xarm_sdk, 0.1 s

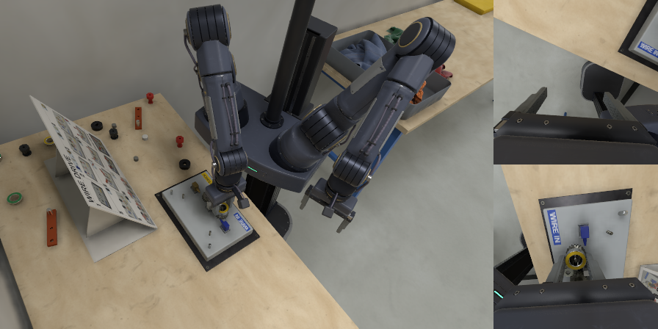R 358 71 924, 0 0 -100, 95 -33 0, 39. L 241 331 994, 0 0 -100, 0 -100 0, 110. Base. Camera 835 332 1791, -59 -26 -77, -56 82 15
right.set_servo_cartesian([358.4, 71.0, 923.8, -180.0, 0.2, 70.9])
right.set_gripper_position(301)
left.set_servo_cartesian([240.8, 330.7, 994.2, -180.0, 0.1, 0.0])
left.set_gripper_position(850)
base.move(0.0, 0.0, 0.0)

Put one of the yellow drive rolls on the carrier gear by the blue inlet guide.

right.set_servo_cartesian([358.8, 71.2, 918.1, -180.0, 0.2, 70.9])
right.set_gripper_position(205)
left.set_servo_cartesian([240.6, 330.5, 994.2, -180.0, 0.1, 0.0])
base.move(0.0, 0.1, 0.0)
